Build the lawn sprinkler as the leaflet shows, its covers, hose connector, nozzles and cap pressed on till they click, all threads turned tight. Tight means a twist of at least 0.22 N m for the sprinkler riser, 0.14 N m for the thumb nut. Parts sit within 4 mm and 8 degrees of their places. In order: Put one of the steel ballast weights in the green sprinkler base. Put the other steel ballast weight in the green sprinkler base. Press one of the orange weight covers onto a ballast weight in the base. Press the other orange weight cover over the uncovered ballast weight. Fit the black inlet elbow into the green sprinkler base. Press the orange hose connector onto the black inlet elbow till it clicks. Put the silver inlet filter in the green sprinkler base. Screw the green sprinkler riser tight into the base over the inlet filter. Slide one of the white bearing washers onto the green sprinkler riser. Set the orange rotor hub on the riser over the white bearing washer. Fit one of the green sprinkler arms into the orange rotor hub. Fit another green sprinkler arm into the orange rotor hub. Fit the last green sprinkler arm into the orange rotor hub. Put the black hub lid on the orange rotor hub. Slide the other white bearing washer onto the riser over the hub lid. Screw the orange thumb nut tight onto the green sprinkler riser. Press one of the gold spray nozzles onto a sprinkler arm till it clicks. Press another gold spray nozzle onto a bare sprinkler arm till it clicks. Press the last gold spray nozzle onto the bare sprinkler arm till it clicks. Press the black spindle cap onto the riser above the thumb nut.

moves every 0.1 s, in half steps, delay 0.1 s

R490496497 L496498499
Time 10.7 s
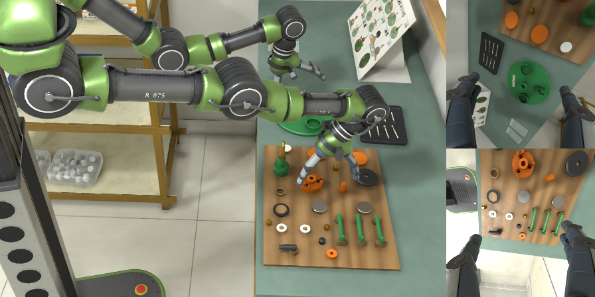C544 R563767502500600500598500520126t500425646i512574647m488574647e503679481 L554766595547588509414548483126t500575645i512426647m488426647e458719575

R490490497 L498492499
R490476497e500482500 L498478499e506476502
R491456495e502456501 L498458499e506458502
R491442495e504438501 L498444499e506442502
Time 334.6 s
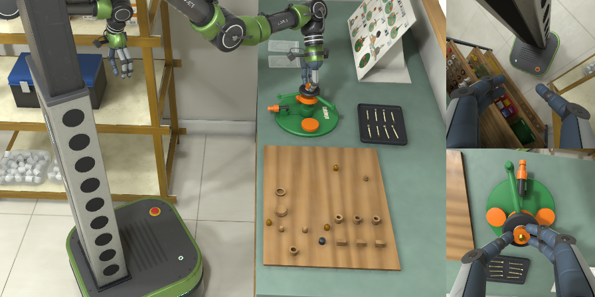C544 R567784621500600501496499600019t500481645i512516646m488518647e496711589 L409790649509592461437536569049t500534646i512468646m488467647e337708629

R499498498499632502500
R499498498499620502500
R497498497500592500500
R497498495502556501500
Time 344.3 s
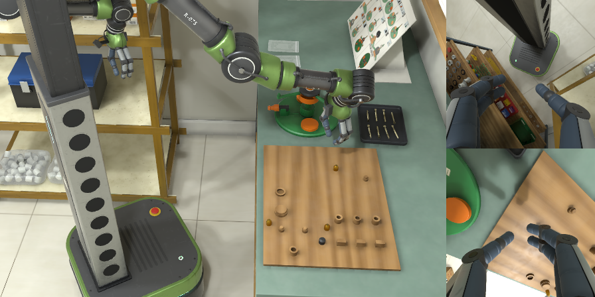C544 R581794568502600496555495417021t500480646i512518647m488518647e507712554 L409790648509592461437536569049t500534646i512468646m488467647e337708629

R512524447498588499500
R511520453498578499500
R506516462498564499500
R503510472499546498500
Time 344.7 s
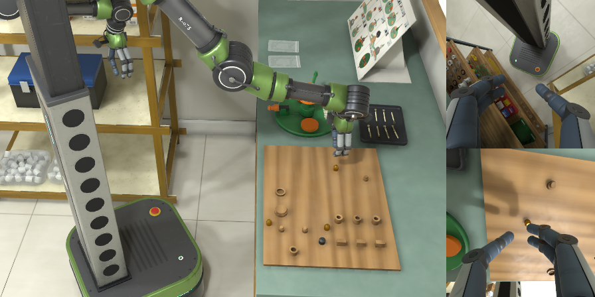C544 R583798559500600494507494400021t500480646i512518647m488518647e502715550 L409790649509592461437536569049t500534646i512468646m488467647e337708629

R502504484499528498500
hold
R499500498
hold
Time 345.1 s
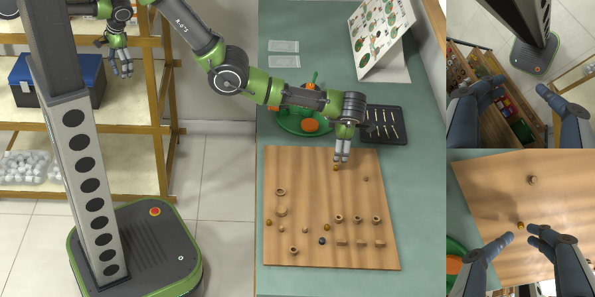C544 R584800556499600494486494401021t500480646i512518647m488518647e500717549 L409790649509592461437536569049t500534646i512468646m488467647e337708629

hold
R498498499
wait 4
R496498501
hold
hold
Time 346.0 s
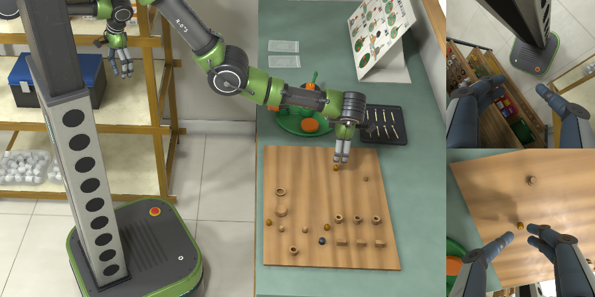C544 R584800556499600494486493401021t500480646i512518647m488518647e500717549 L409790649509592461437536569049t500534646i512468646m488467647e337708629

hold
R495508503502502501500
R493520504
R493532504
R493536502
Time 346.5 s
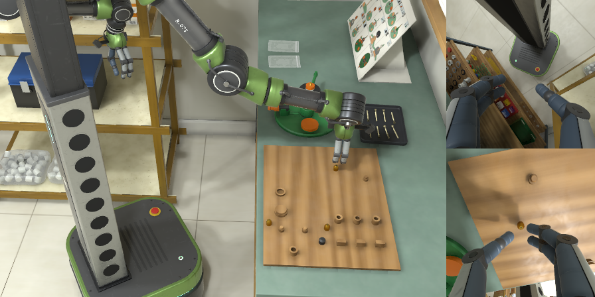C544 R583801556499600494485494401021t500480646i512518647m488518647e500717549 L409790649509592461437536569049t500534646i512468646m488467647e337708629

R496534501501500498500
R496530501
R498524499
R500516500
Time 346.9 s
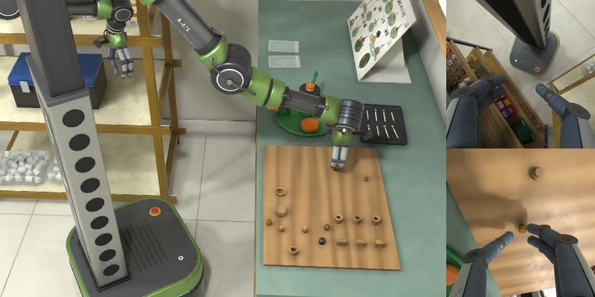C544 R582807556499600495485494401021t500480646i512518647m488518647e502715549 L409790649509592461437536569049t500534646i512468646m488467647e337708629

R498508499
hold
hold
Rt500505500i500496500m500495500
